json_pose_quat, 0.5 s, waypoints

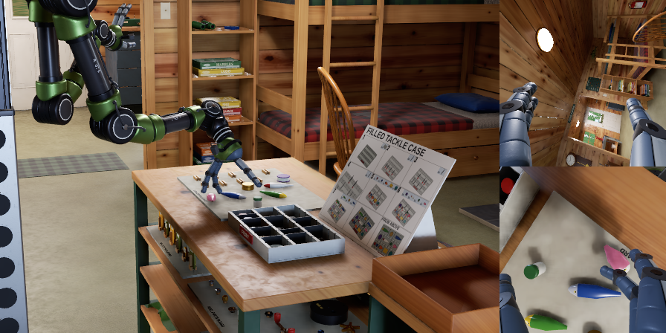R 537 -151 52, -11 -28 -95, -69 71 -13, 126, tips 0 -104 126, 12 75 146, -12 33 146. L 410 588 478, 64 71 29, 19 22 -96, 126, tips 0 75 145, 12 -74 147, -12 -74 147. Base. Camera -191 -2226 718, 35 90 -26, 93 -36 1
{"right": {"position": [0.537, -0.151, 0.052], "rotation": [0.103, 0.362, -0.920, 0.110], "gripper": 0.126, "thumb": [0.000, -0.104, 0.126], "index": [0.012, 0.075, 0.146], "middle": [-0.012, 0.033, 0.146]}, "left": {"position": [0.410, 0.588, 0.478], "rotation": [0.750, -0.555, 0.214, -0.288], "gripper": 0.126, "thumb": [0.000, 0.075, 0.145], "index": [0.012, -0.074, 0.147], "middle": [-0.012, -0.074, 0.147]}, "base": [0.000, 0.000, 0.000]}

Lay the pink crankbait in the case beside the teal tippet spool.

{"right": {"position": [0.540, -0.151, 0.034], "rotation": [0.102, 0.362, -0.920, 0.110], "thumb": [0.000, -0.103, 0.127], "middle": [-0.012, 0.034, 0.147]}}
